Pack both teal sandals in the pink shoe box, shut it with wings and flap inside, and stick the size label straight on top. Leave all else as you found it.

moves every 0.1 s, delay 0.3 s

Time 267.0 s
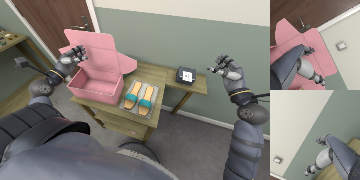C555 R588566337435485574575500566096t515488623i521606624m504606625r487607622l472604602e588623223 L438566355585485550549489413096t515512623i521394624m504394625r487393622l472396602e409618244

hold
B498500497
B494500490
B488500480
R500499498 B481501469
R501499497 L501499498 B475501459
B470501451
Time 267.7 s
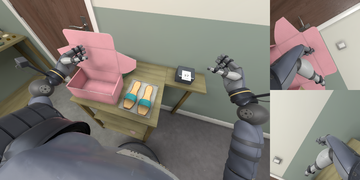C555 R588566337435485574575500566096t515488623i521606624m504606625r487607622l472604602e588623223 L438566355585485550549489413096t515512623i521394624m504394625r487393622l472396602e409618243

B466502444
L500500500 B461502436
R500499499 B457503431
B455503427
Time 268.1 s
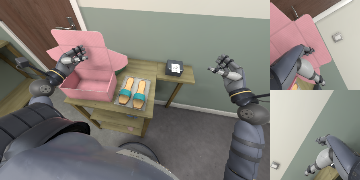C555 R588566337435485574575500566096t515488623i521606624m504606625r487607622l472604602e589623226 L439566355585485550549489413096t515512623i521394624m504394625r487393622l472396602e409618244

R500499498 B453504422
B451504421
B450504420
B450504421
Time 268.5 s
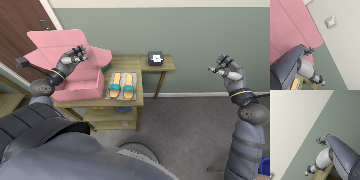C555 R588566337435485574575500566096t515488623i521606624m504606625r487607622l472604602e589623228 L439566355585485550549489413096t515512623i521394624m504394625r487393622l472396602e409618244

L499500500 B451504422
B454503425
B456503430
B459503434
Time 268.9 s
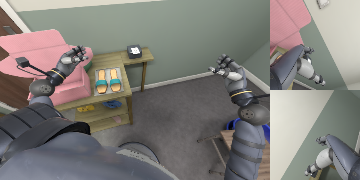C555 R588566337435485574575500566096t515488623i521606624m504606625r487607622l472604602e589623228 L439566355585485550549489413096t515512623i521394624m504394625r487393622l472396602e409618244

R499500501 B463503440
B468502448
B473502458
L499501501 B479501467
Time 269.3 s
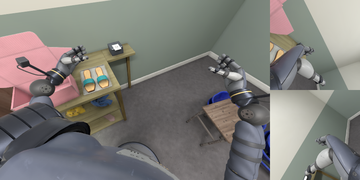C555 R588566337435485574575500566096t515488623i521606624m504606625r487607622l472604602e589623226 L439566355585485550549489413096t515512623i521394624m504394625r487393622l472396602e409618244

R499500502 B485501475
B491501484
R499501502 L499500501 B495501492
B492501498
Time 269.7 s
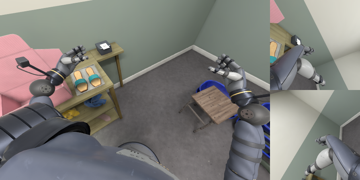C555 R588566337435485574575500566096t515488623i521606624m504606625r487607622l472604602e589623224 L439566355585485550549489413096t515512623i521394624m504394625r487393622l472396602e409618245

B481501499
B467501500
B455501503
B445500505
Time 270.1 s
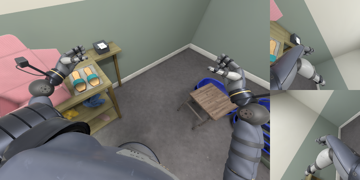C555 R588566337435485574575500566096t515488623i521606624m504606625r487607622l472604602e588623221 L438566355585486550549489413096t515512623i521394624m504394625r487393622l472396602e408617242

B439500505
B437500504
B437500503
B440500504
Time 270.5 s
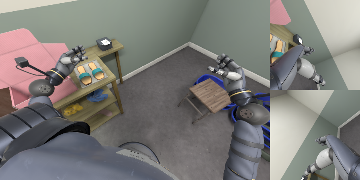C555 R588566337435485574575500566096t515488623i521606624m504606625r487607622l472604602e589623225 L438566355585485550549489413096t515512623i521394624m504394625r487393622l472396602e410618247

B446499504
B455499504
B466499502
B479499501
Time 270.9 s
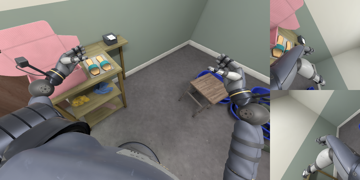C555 R588566337435485574575499566096t515488623i521606624m504606625r487607622l472604602e588623223 L438566355585485550549489413096t515512623i521394624m504394625r487393622l472396602e409618245

hold
B502499505
B508499512
B513500522
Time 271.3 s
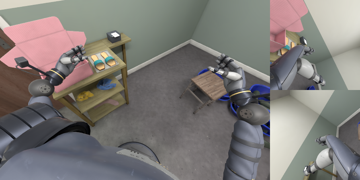C555 R588566337435485574575499566096t515488623i521606624m504606625r487607622l472604602e588623224 L438566355585485550549489413096t515512623i521394624m504394625r487393622l472396602e409618245

R499499501 L499500500 B518500531
L499501500 B522500540
B526500548
B531501557
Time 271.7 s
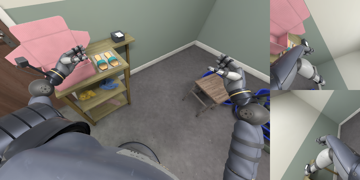C555 R588566337435485574575499566096t515488623i521606624m504606625r487607622l472604602e588623223 L438566355585485550549489413096t515512623i521394624m504394625r487393622l472396602e409618245

R499500501 L499500500 B534501565
B537502571
B539502575
L499500500 B542502579
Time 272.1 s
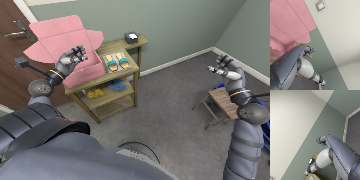C555 R588566337435485574575500566096t515488623i521606624m504606625r487607622l472604602e587623219 L438566355585485550549489413096t515512623i521394624m504394625r487393622l472396602e408618245

B543503581
B544503584
B543503584
R499500500 B543503582
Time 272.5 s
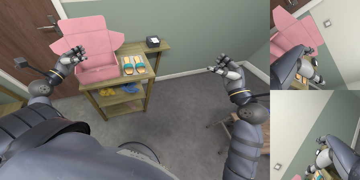C555 R587566337435485574575500566096t515488623i521606624m504606625r487607622l472604602e587623218 L438566355585485550549489413096t515512623i521394624m504394625r487393622l472396602e408617244

B542503581
B541503578
B539503574
B536503568
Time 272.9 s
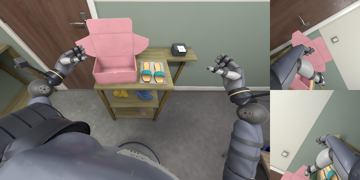C555 R587566337435485574575500566096t515488623i521606624m504606625r487607622l472604602e587623218 L438566355585485550549489413096t515512623i521394624m504394625r487393622l472396602e408617244

B533502561
B529502553
B525502546
B521501538
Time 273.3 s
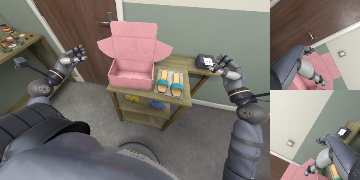C555 R587566337435485574575500566096t515488623i521606624m504606625r487607622l472604602e587623219 L438566355585485550549489413096t515512623i521394624m504394625r487393622l472396602e408617244

R500499498 L500499500 B516501528
L501499500 B511501520
B505501511
R501499498 L501500499
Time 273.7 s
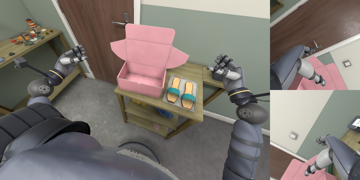C555 R587566337435485574575500566096t515488623i521606624m504606625r487607622l472604602e588623223 L438566355585485550549489413096t515512623i521394624m504394625r487393622l472396602e409617243

hold
hold
L500500500
hold
